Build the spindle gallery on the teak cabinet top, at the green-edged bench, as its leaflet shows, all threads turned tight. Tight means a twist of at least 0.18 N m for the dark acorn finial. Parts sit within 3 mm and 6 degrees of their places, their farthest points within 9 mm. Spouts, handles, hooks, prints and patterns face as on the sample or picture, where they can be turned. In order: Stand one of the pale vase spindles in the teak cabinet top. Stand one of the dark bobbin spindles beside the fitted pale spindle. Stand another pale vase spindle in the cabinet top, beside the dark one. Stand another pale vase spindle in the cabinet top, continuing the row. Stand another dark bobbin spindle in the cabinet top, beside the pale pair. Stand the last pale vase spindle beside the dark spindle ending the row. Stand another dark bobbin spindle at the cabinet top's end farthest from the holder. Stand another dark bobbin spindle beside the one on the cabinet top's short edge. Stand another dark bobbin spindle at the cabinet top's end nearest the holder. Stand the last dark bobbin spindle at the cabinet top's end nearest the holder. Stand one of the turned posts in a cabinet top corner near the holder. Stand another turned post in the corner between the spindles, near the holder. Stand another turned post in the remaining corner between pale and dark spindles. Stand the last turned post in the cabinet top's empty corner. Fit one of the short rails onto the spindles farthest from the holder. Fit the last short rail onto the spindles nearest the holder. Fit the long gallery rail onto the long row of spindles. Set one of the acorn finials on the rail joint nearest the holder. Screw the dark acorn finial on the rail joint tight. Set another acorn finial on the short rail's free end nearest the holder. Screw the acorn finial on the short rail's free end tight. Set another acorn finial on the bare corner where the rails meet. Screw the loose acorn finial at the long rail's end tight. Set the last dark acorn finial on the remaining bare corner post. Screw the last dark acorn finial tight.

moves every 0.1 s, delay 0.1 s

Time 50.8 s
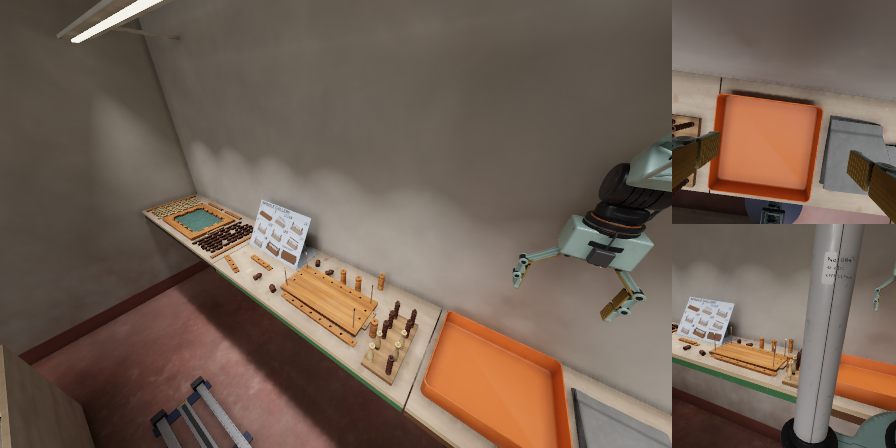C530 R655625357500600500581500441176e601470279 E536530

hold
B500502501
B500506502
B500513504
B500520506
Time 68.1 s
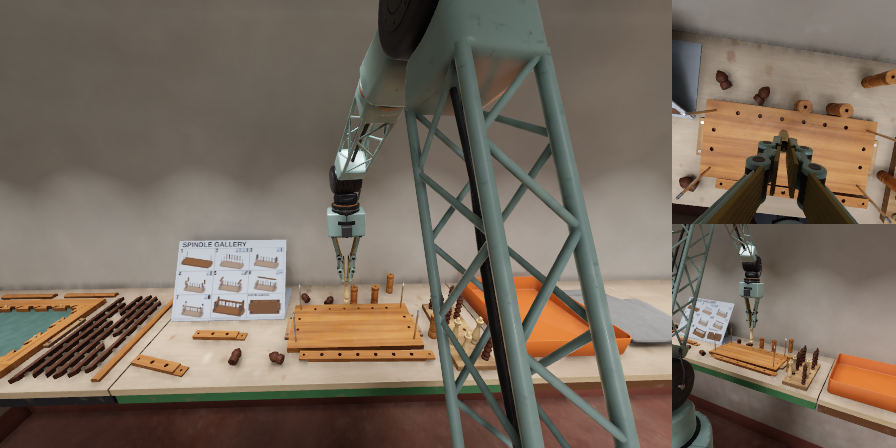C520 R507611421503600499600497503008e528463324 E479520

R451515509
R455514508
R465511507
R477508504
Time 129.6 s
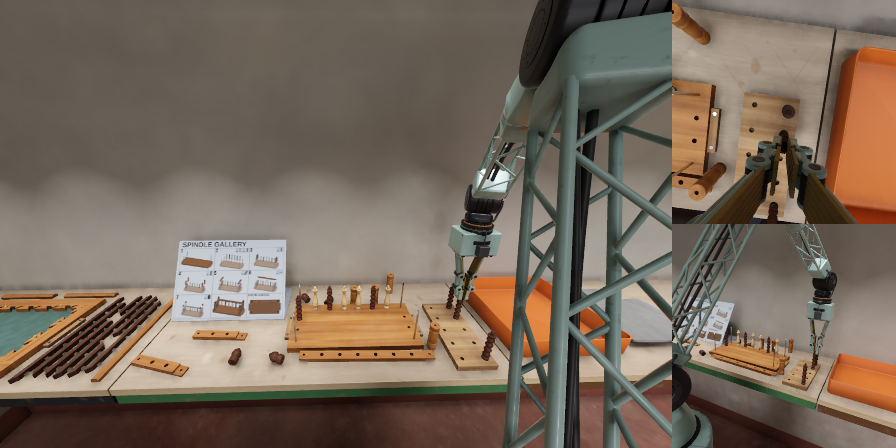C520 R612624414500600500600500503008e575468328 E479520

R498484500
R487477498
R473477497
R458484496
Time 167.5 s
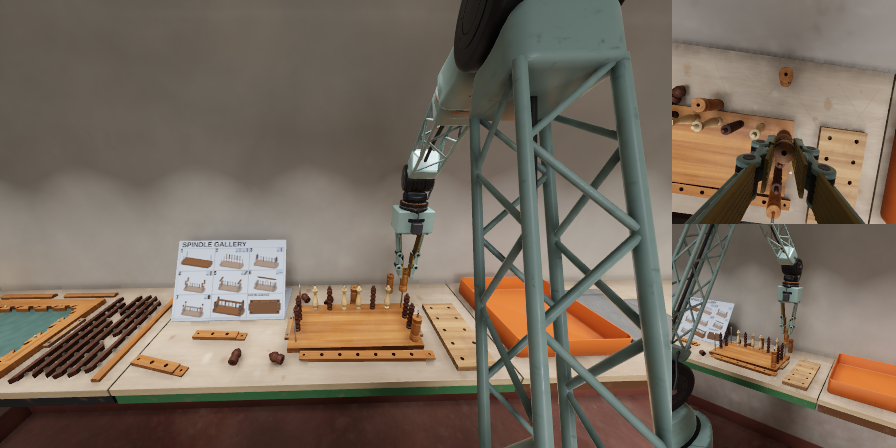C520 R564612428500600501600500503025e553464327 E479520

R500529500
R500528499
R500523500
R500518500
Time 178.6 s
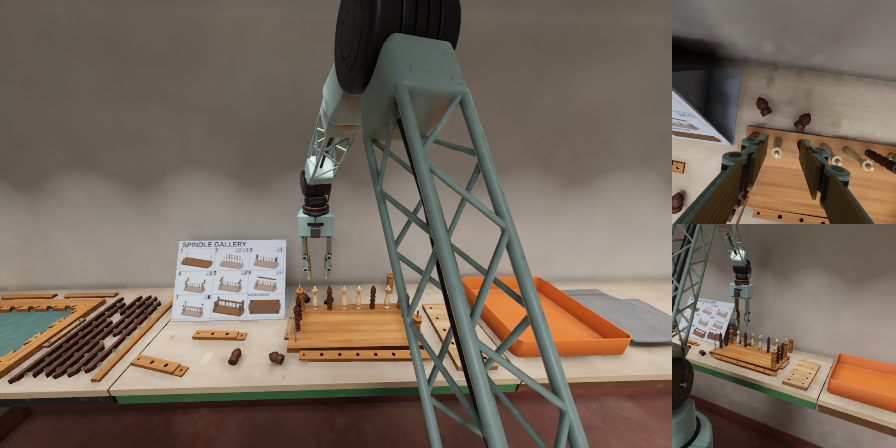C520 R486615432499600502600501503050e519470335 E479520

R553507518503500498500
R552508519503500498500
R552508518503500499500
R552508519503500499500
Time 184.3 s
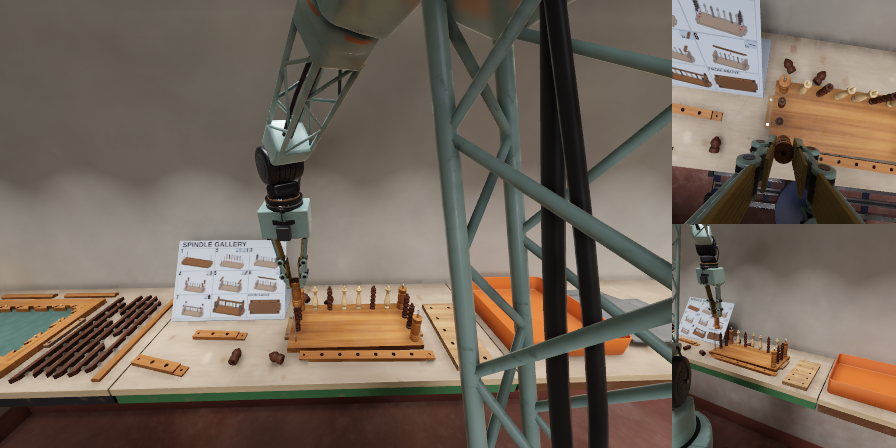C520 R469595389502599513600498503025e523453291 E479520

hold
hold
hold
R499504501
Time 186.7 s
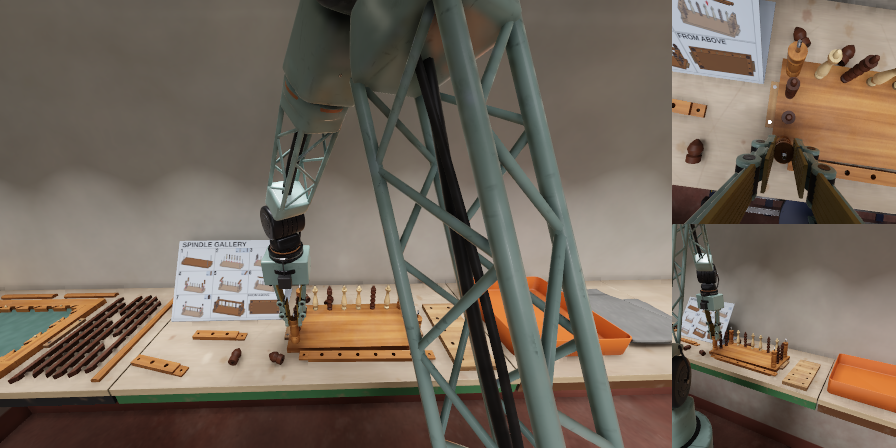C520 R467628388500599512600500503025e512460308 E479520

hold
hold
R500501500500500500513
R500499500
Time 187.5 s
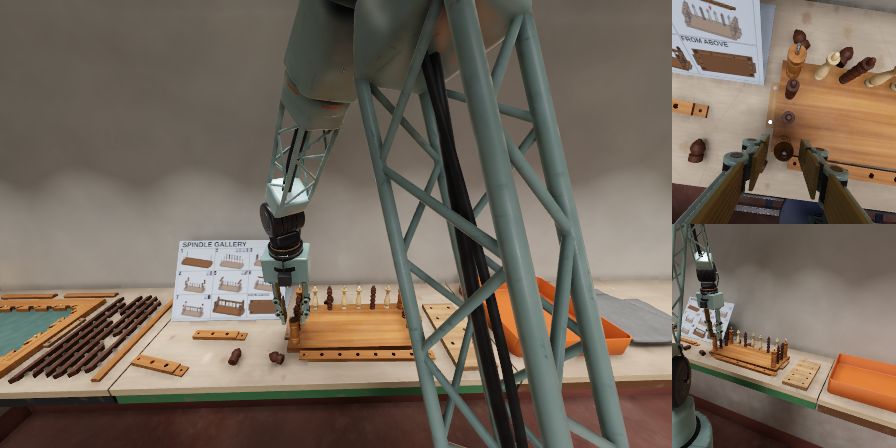C520 R467624388500599512600500503050e513459307 E479520

R490467501499508500500
R480484503498515500500
R473501505498519500500
R471509504498520500500
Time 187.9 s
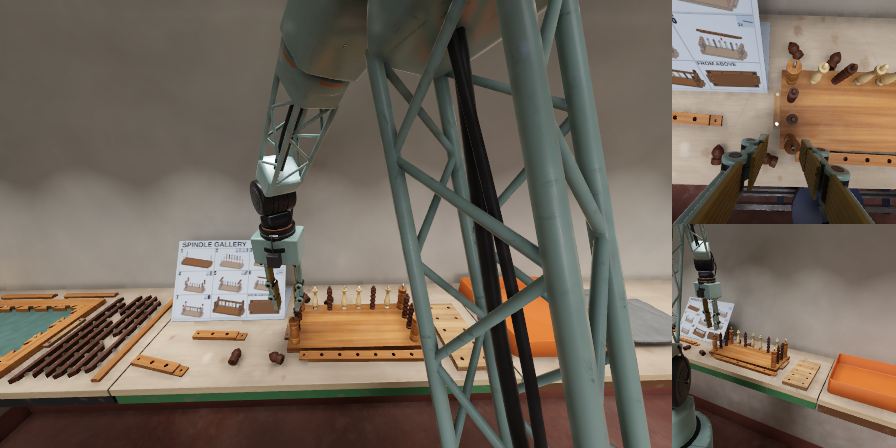C520 R462613389501599511599500488050e515457301 E479520

R471513504498520500500
R471515504499519501500
R472514503499519501500
R471514504499519502500
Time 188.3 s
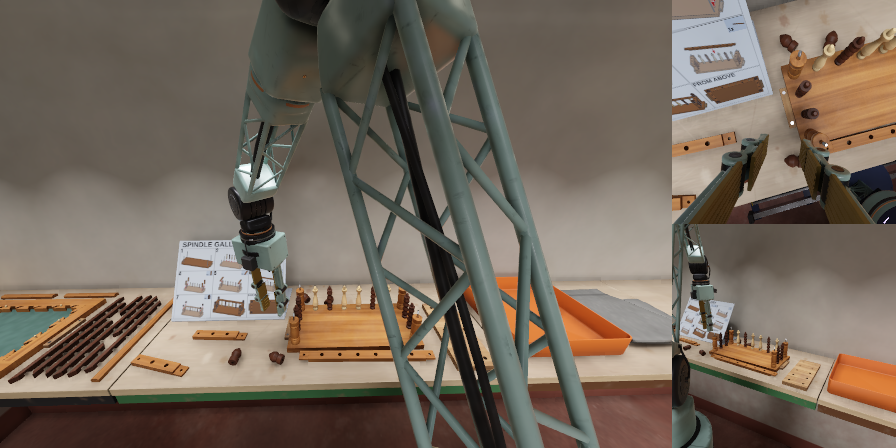C520 R450618390504600508592499460050e505462309 E479520

R472514504499518502500
R473513503499518502500
R472514503499519502500
R472515504500519502500
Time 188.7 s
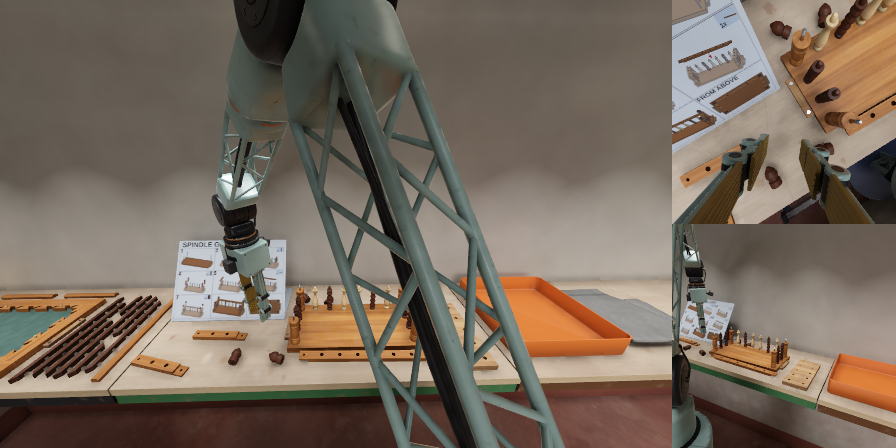C520 R438624392505600504577499436050e495467316 E479520

R471514504500519502500
R472513504500519503500
R472514505500519503500
R472514504500518503500
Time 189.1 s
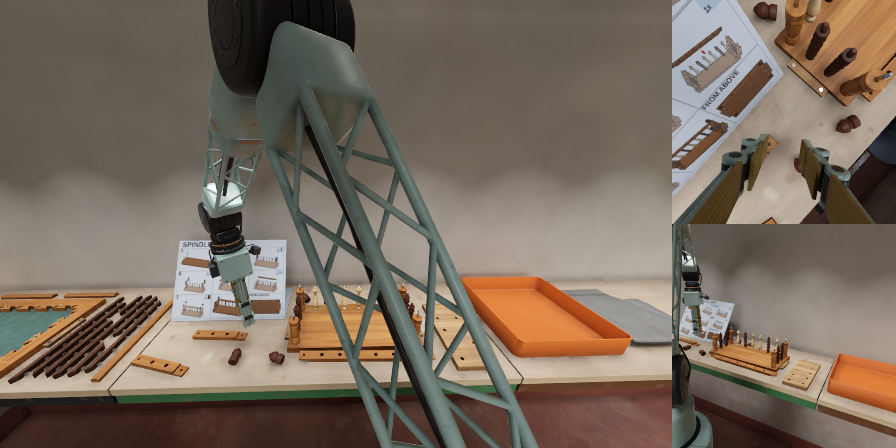C520 R426630394505600502555499417050e486473321 E479520

R472514503499518502500
R472513503500519502500
R472514504500519503500
R472514504500519503500
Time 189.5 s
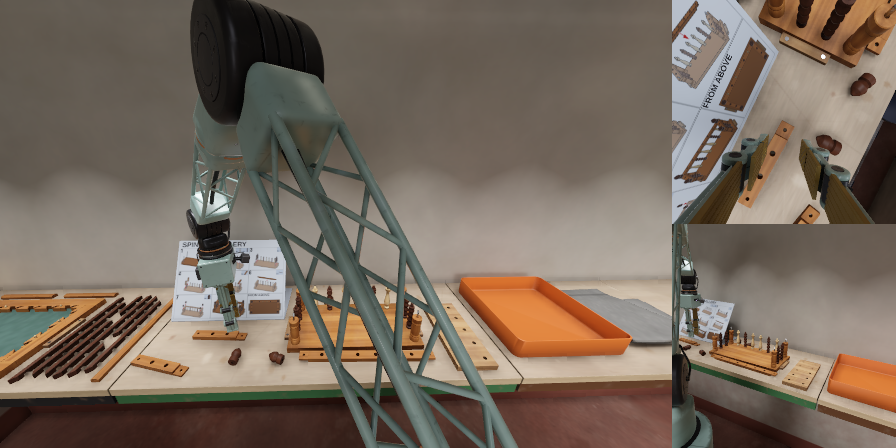C520 R414636395504600500530499405050e478480326 E479520

R473514504500518503500
R475512503501516502500
R481509503501513502500
R487507502501509502500
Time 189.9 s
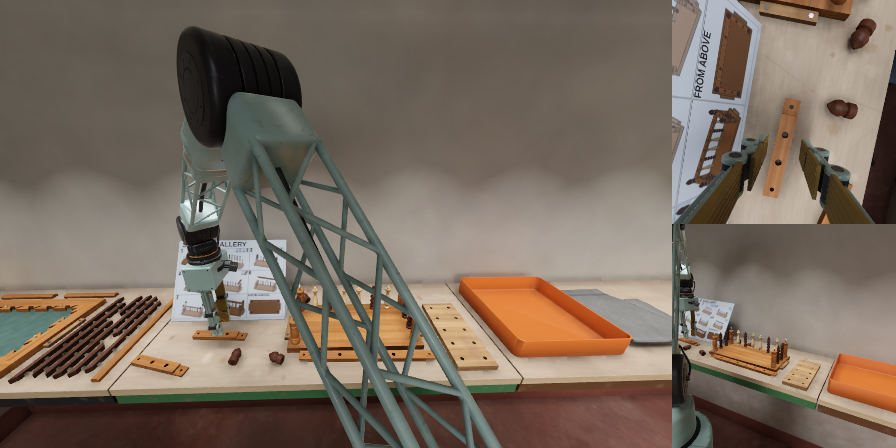C520 R403641397502600500505500400050e470486330 E479520

R494503501
hold
R500499500500500501500
hold
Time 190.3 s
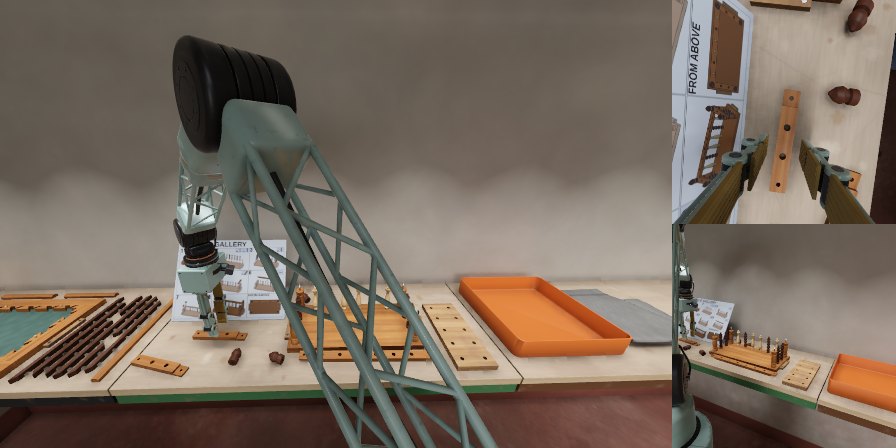C520 R400642397500600500499500400050e468488331 E479520

R500501500
R501505499
R502510500500501500500
R502514500
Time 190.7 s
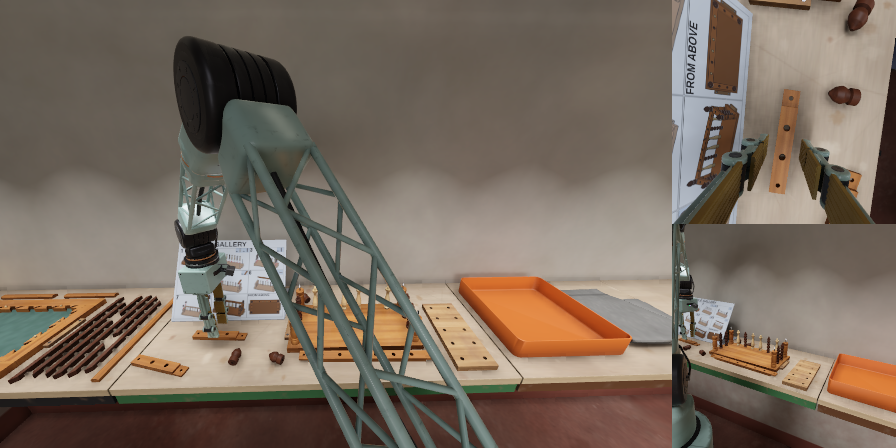C520 R401644397500600500499500400050e468488331 E479520

R501515500500501500500
R500514500
R500512500
R500508500
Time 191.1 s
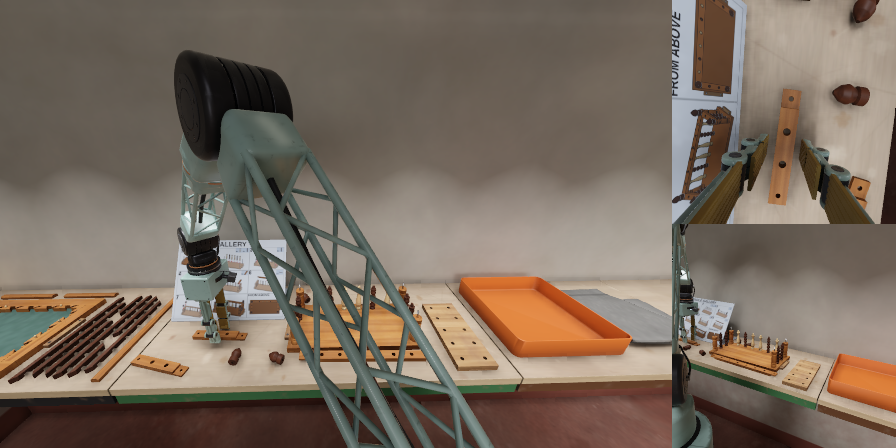C520 R401649397500600500497500400050e466490333 E479520

hold
hold
R500500500500500501460
R500500500500500500460
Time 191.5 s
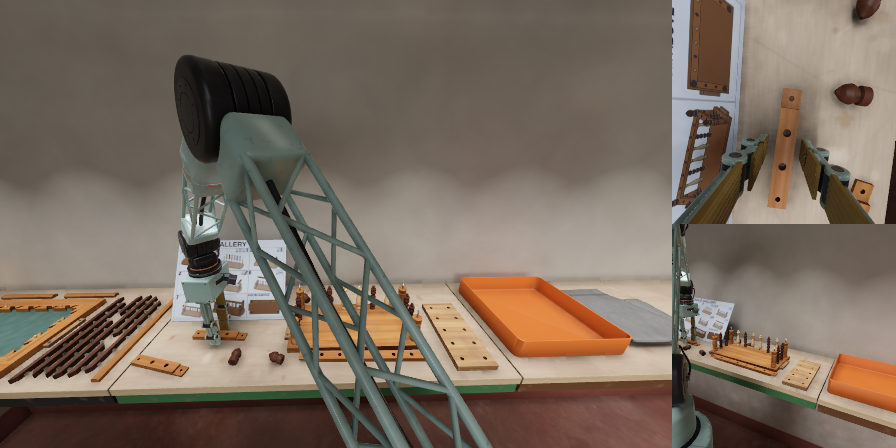C520 R401651397500600500497500400050e466491333 E479520

R500500500500500500460
R500501500500500500463
hold
hold
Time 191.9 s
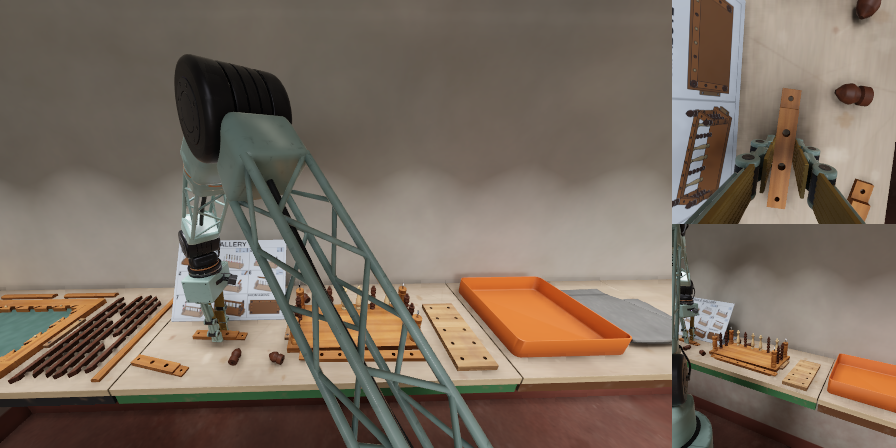C520 R401651397500600500497500400027e466491333 E479520

R500499500
R500493500500499500500
R502486500500496500500
R508480501500491500500
R514478502500486500500
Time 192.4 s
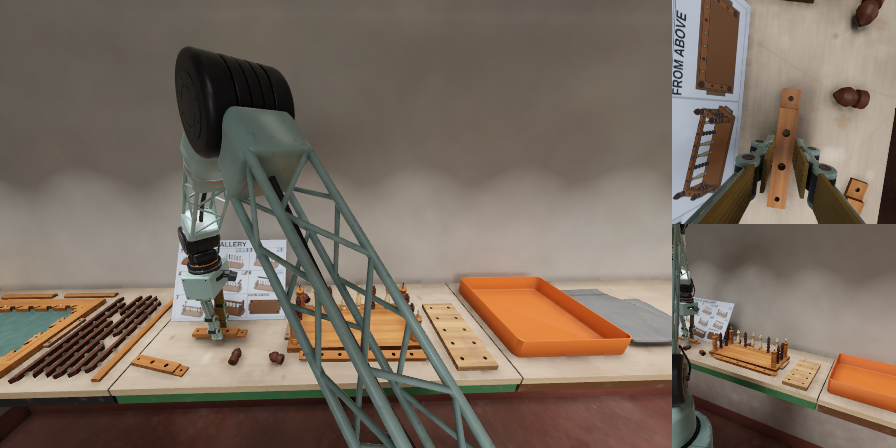C520 R402647397500600500502500400027e467490332 E479520

R521478503500482500500
R525481504499481500500
R528483504499481499500
R529484504499481499500
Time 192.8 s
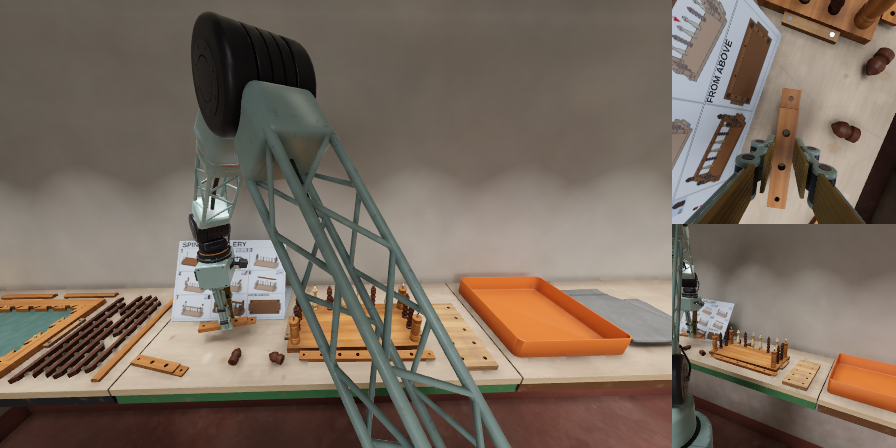C520 R411639398499600500527500404027e475483330 E479520

R529485504500481499500
R529486504500481499500
R529485505500481499500
R529484504500481498500
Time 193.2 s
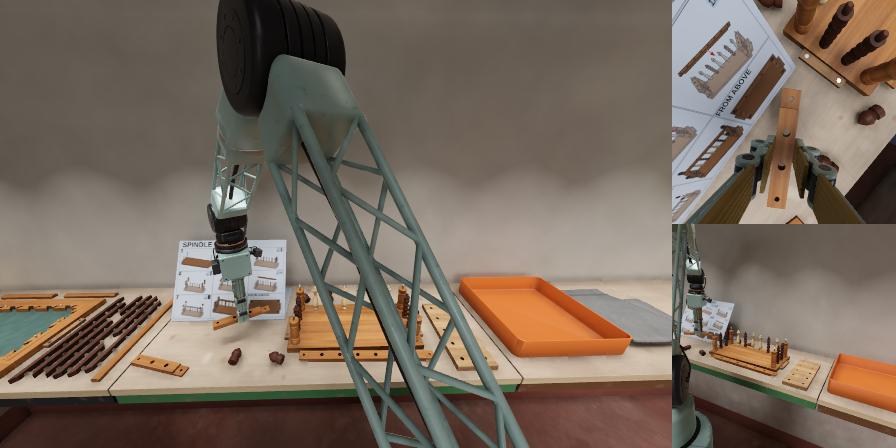C520 R423632400498600500553501416027e484478328 E479520

R529485504500481498500
R528485504500481499500
R529485505500481499500
R529485504500481499500
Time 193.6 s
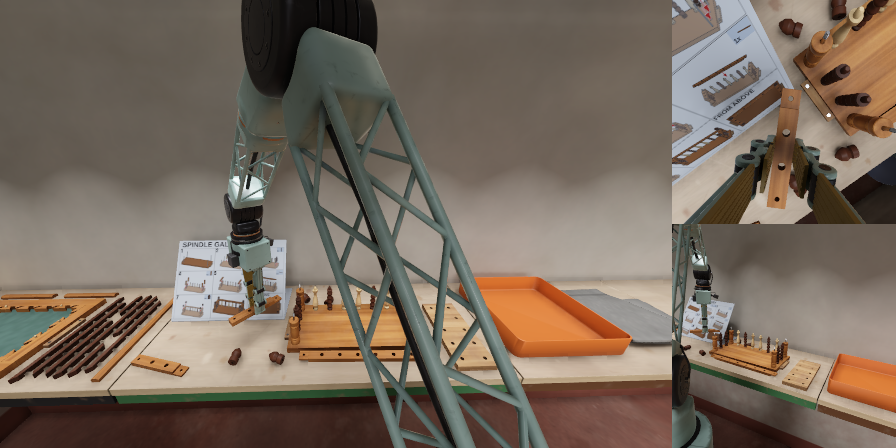C520 R435626402499600500575501434027e492473325 E479520

R529485504500481499500
R528485504500481499500
R529485504500481499500
R529486504500481498500
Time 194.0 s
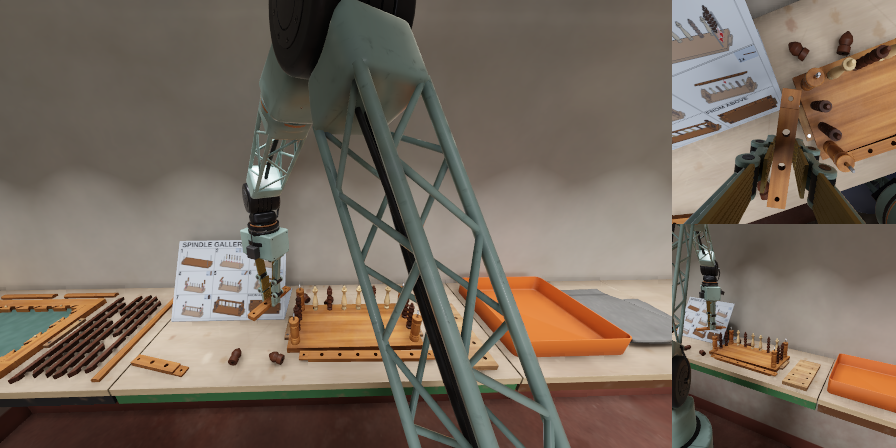C520 R448619404498600500591501458027e501468322 E479520

R529485504500481498500
R528486504500481499500
R528490505500482499500
R527494505500483499500
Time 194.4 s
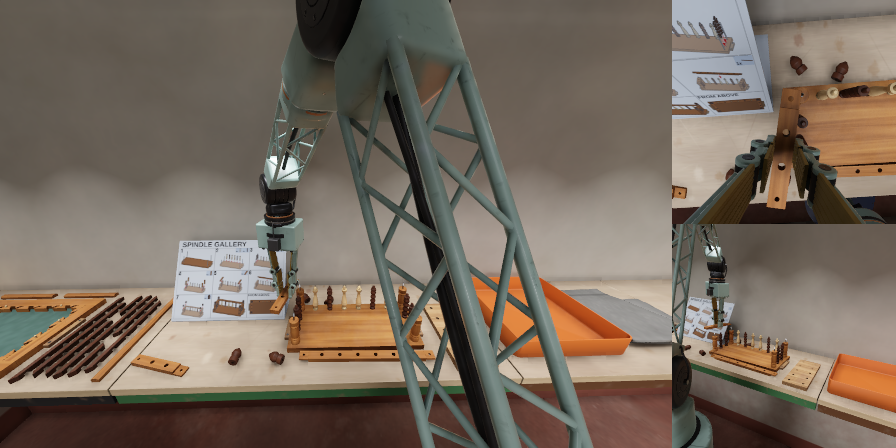C520 R458614405499600500598501482027e509465319 E479520

R519502503500487499500
R510506501500492499500
R503506500500496498500
hold
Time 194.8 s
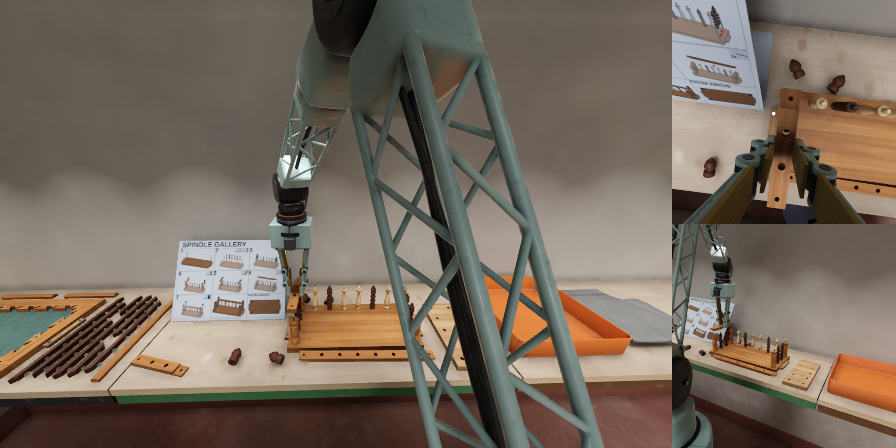C520 R467614406499600500600501502027e513464319 E479520

hold
hold
R500505500
R501509500
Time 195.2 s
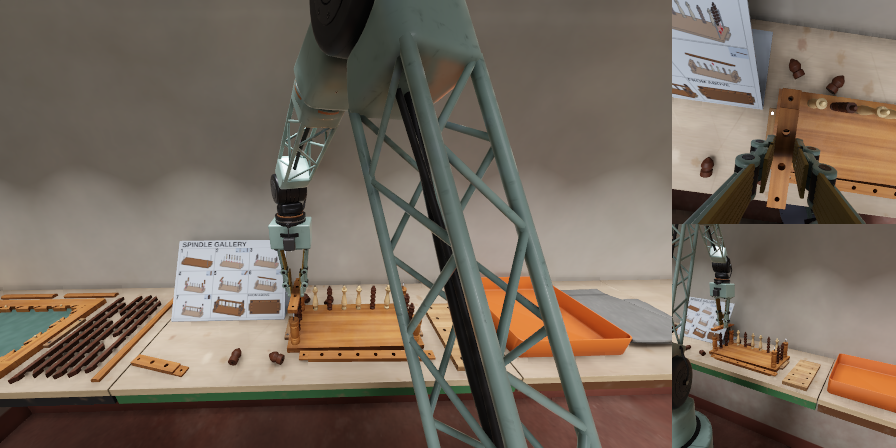C520 R467614406500600500600500503027e512464320 E479520

R501510501
R500507500500500501500
R500504500
R500502500
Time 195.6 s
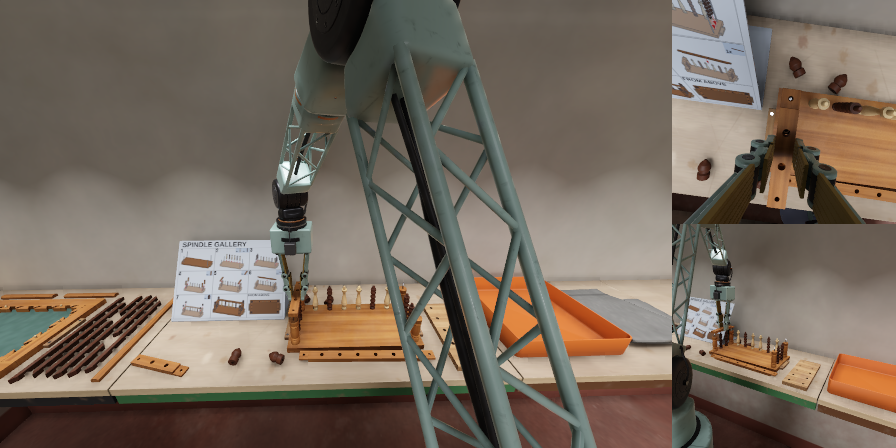C520 R467618406500600499600500503027e511465321 E479520

R500500500
hold
R500500500
R500504500
R500508500
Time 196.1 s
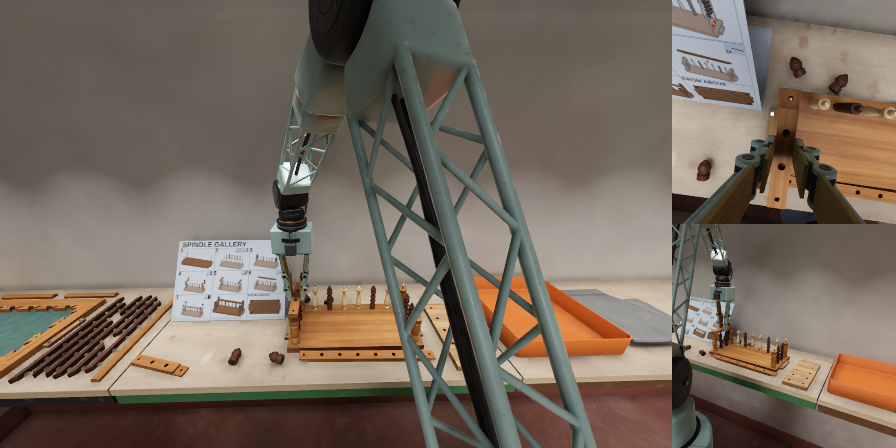C520 R467619407499600500600501503027e511465321 E479520

R500510500
R500510500
R499514499
R499517498
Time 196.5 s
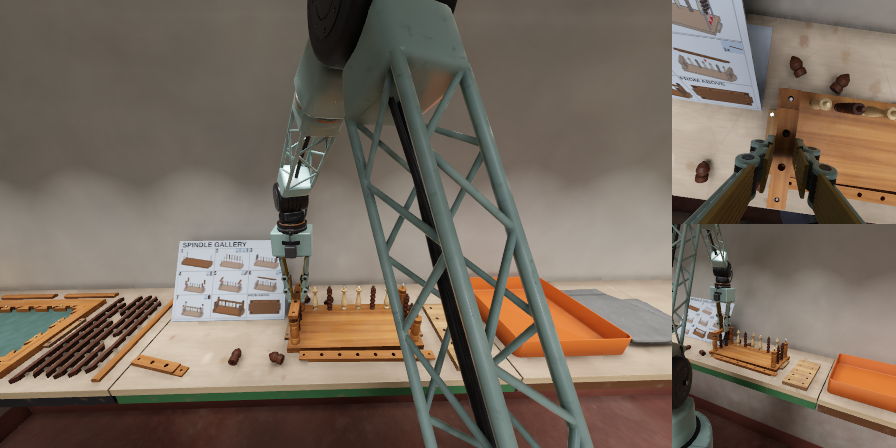C520 R467621407499600500600501503028e511466323 E479520

R499513499
hold
hold
R500501500
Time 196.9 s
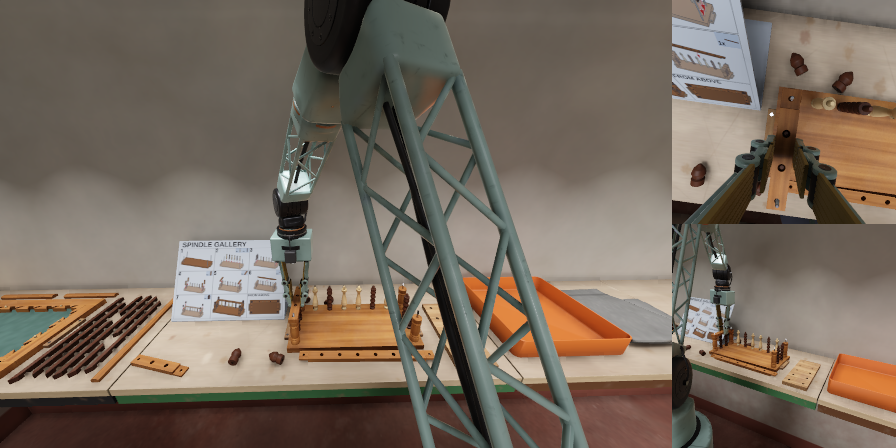C520 R467624406500600500600500503027e510467324 E479520

R500500500500500500515
hold
hold
hold
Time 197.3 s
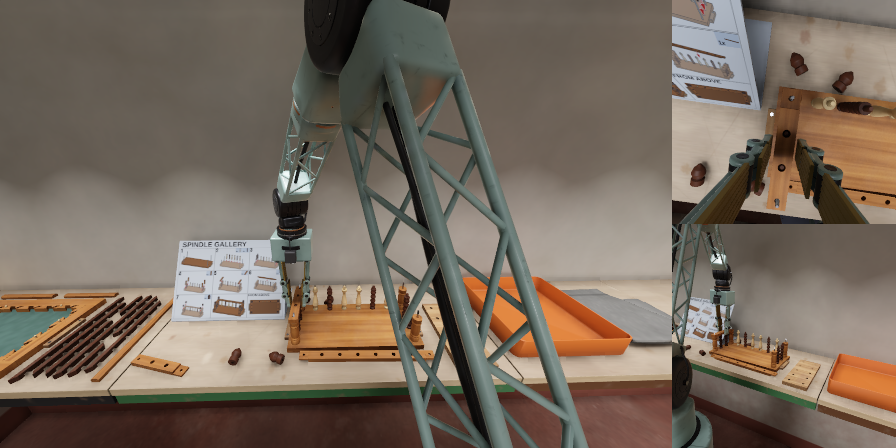C520 R467624406500600500600500503037e510467324 E479520

R500499500
R500492500
R499484500500501500508
R493478497500506500500
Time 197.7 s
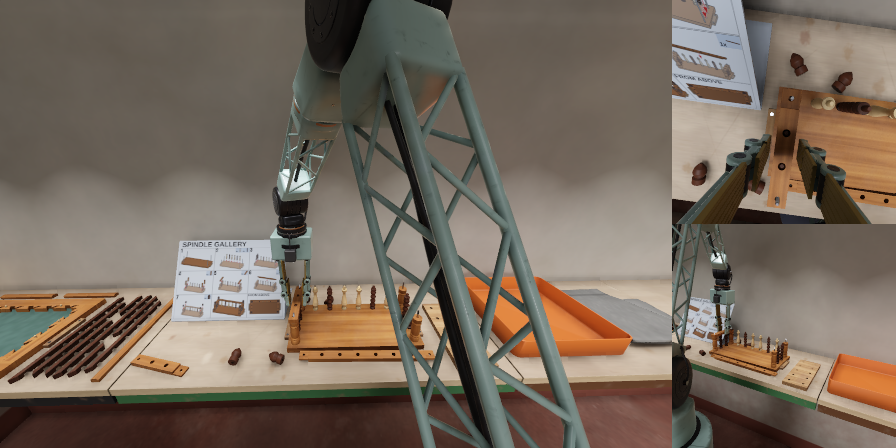C520 R467622406500600500600500503042e510466323 E479520

R484479494500511500500
R474489490499515500500
R466501488499517500500
R463510487499518500500
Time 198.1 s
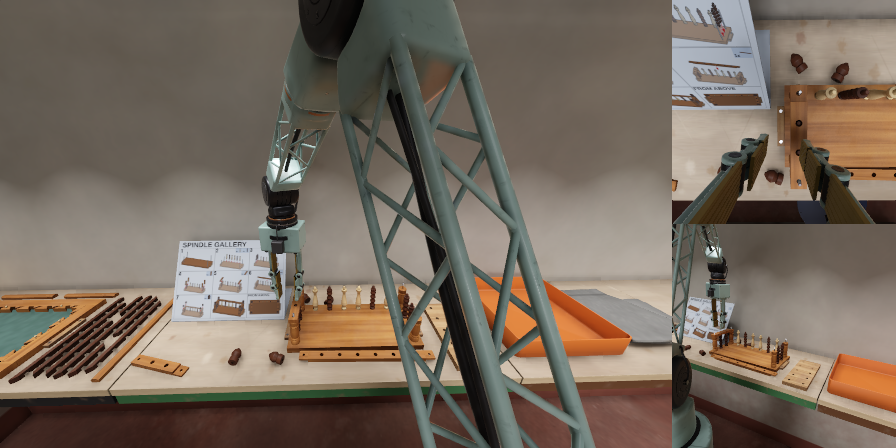C520 R459616403500600500599500485050e509465319 E479520

R464510486500519500500
R465510486500519501500
R464511486500518501500
R464511487500518501500
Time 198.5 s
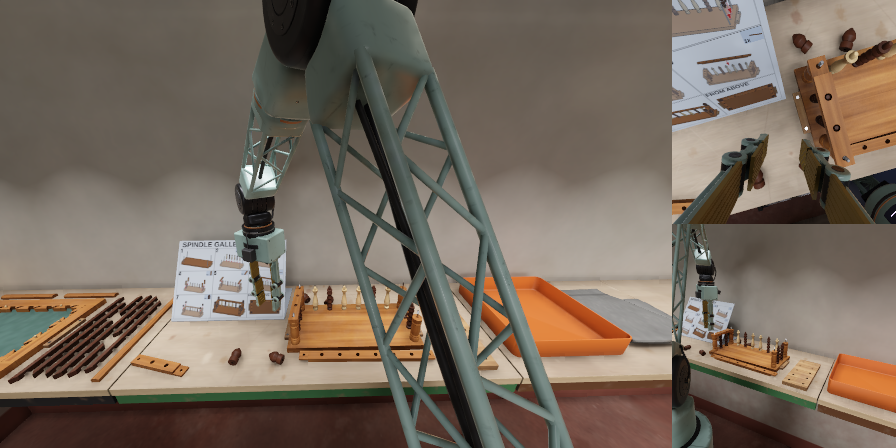C520 R444620397501600500591499459050e500467319 E479520

R464511487500519501500
R464510486500519502500
R464511486500518502500
R464511487500518502500
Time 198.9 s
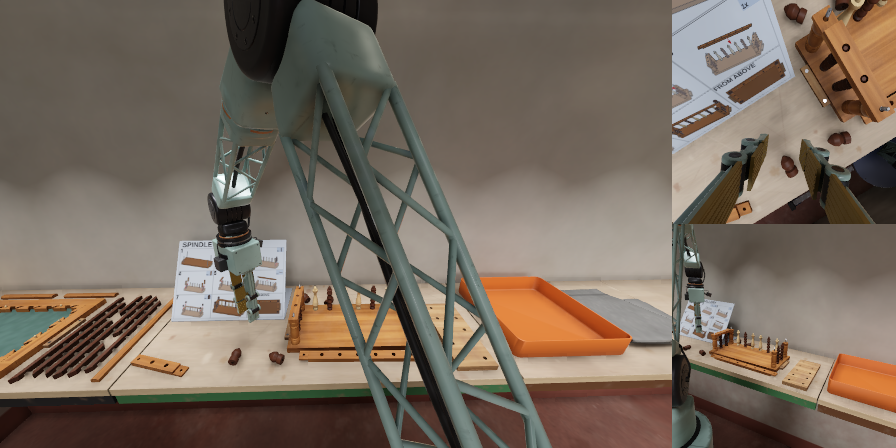C520 R428624392501600500576499435050e491470319 E479520

R464511487500518501500
R465511486499518501500
R464510486500519502500
R464510487500519502500
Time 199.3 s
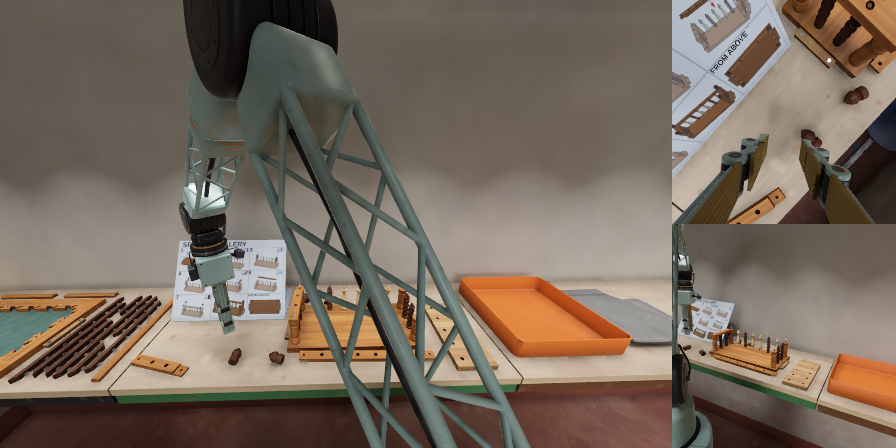C520 R413629386501600500556499417050e482474319 E479520

R464511486500518501500
R465511487500518501500
R464510487500518502500
R464510487500519502500
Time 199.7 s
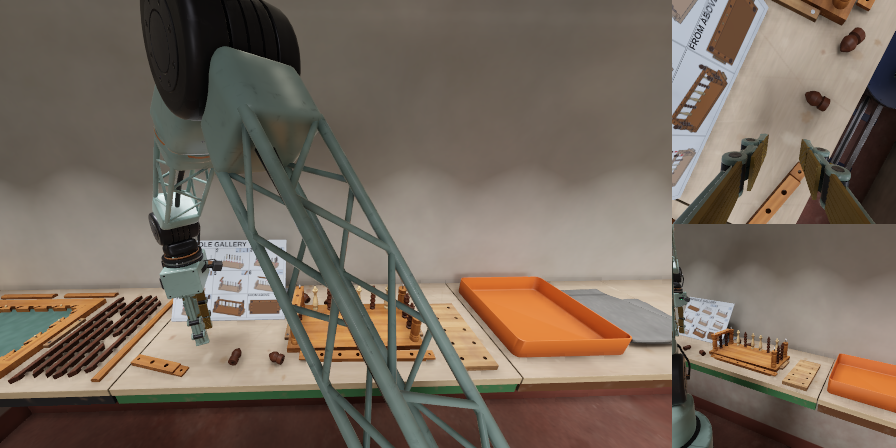C520 R398633380501600500531500405050e472479319 E479520

R464511487500519501500
R464511486500518501500
R465511487500518502500
R466510487500517502500
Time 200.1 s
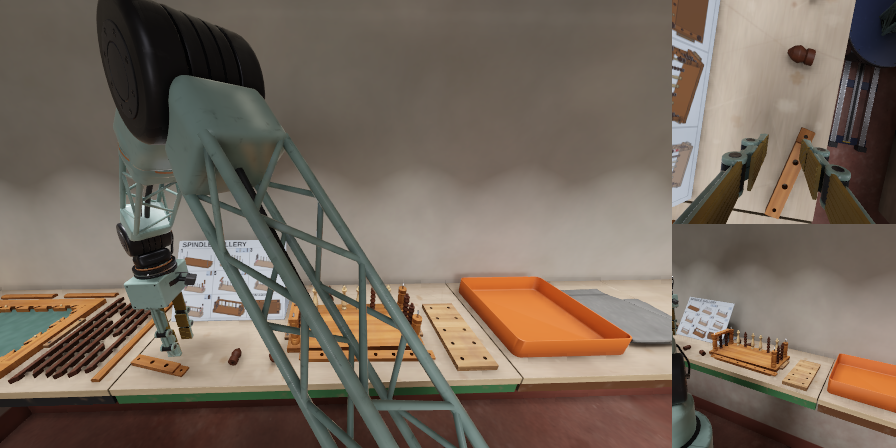C520 R382638374501600500503500400050e461485318 E479520

R469509488500516501500
R475507490500513501500
R484505494500508502500
R493502497500504502500
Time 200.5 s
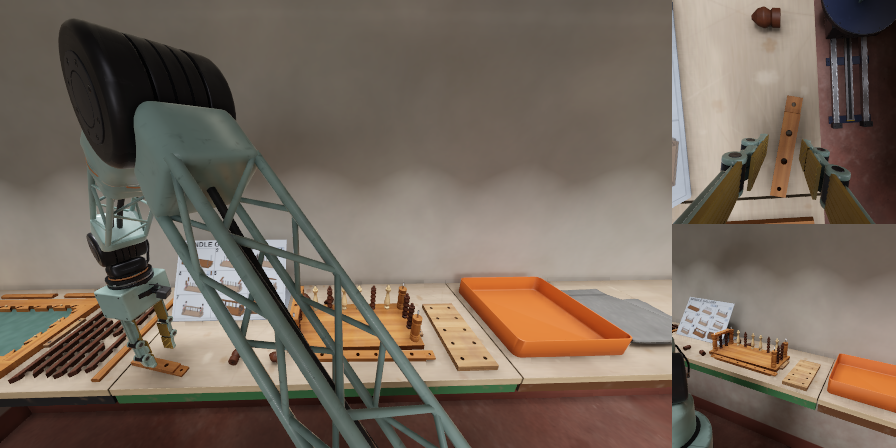C520 R371641370501600500482500402050e453491316 E479520

R498501499
hold
hold
hold
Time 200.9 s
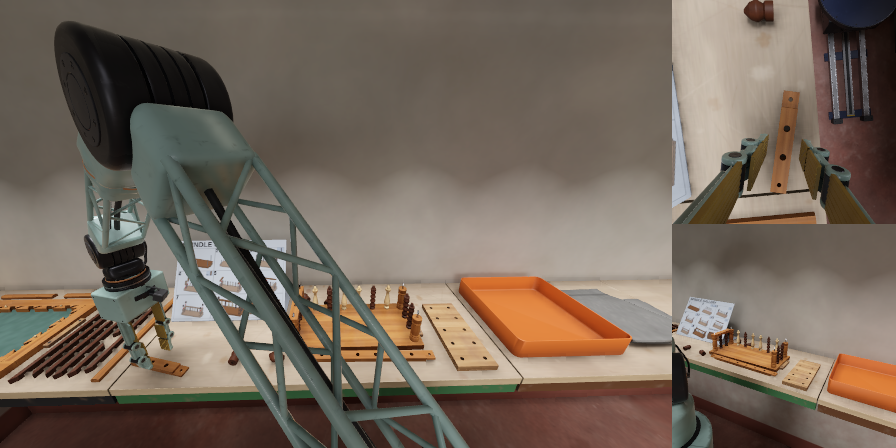C520 R369642369500600500479500402050e452491316 E479520

R500505500
R500510500
R500515500
R499516500
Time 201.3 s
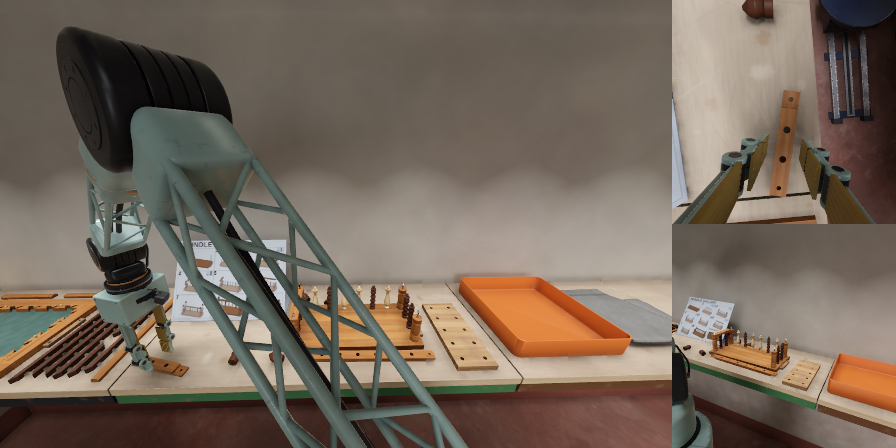C520 R370645369500600500480500402050e451492316 E479520

R499515500
R500513499
R500507499
R500503500
